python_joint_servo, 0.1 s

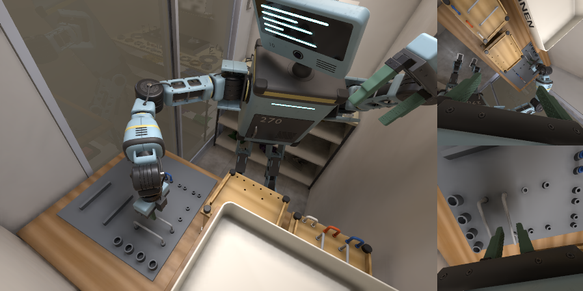R joints 121 63 -111 84 -84 77 -47, 520 -462 97, 0 1 -100, -92 39 1, 26. L joints 151 4 -75 40 -58 108 -112, 499 9 582, 3 -43 -90, 23 -88 42, 110. Torso joints 442. Base. Camera 851 -291 780, -72 2 -70, -7 99 10
right.servo_j([2.108, 1.102, -1.932, 1.466, -1.472, 1.347, -0.826])
right.gripper.move(0.026)
left.servo_j([2.634, 0.075, -1.315, 0.699, -1.007, 1.886, -1.954])
left.gripper.move(0.110)
torso.move(0.442)
base.move(0.000, 0.000, 0.000)

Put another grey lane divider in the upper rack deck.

right.servo_j([2.089, 1.097, -1.934, 1.461, -1.480, 1.325, -0.822])
left.servo_j([2.633, 0.075, -1.315, 0.700, -1.006, 1.886, -1.954])
